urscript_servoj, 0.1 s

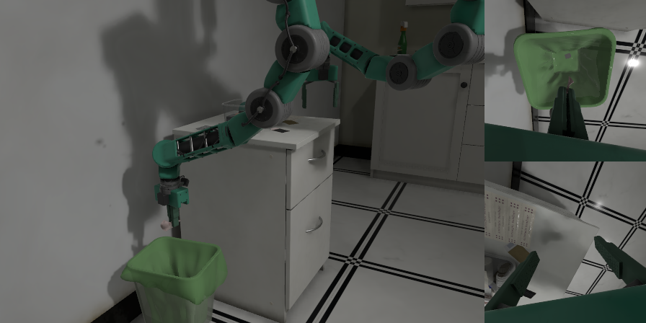R joints -29 11 37 63 122 145 151, 475 26 710, 0 0 -100, 0 -100 0, 104. L joints 58 -15 33 51 157 82 55, 203 559 375, 0 -1 -100, -69 -73 0, 2. Torso joints 102. Base. Camera -1016 415 962, 95 -6 -29, -7 -100 -2
servoj([-0.5039, 0.1995, 0.6544, 1.0943, 2.1271, 2.5389, 2.6311]) # right
rq_move(0) # right
servoj([1.0143, -0.2579, 0.5746, 0.8890, 2.7363, 1.4337, 0.9591]) # left
rq_move(250) # left
set_torso([0.102])
set_base([0.000, 0.000, 0.0000])

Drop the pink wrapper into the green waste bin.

servoj([-0.5040, 0.2002, 0.6544, 1.0929, 2.1262, 2.5397, 2.6306]) # right
servoj([1.0497, -0.0907, 0.4281, 0.7292, 2.7970, 1.2531, 0.9869]) # left
rq_move(245) # left
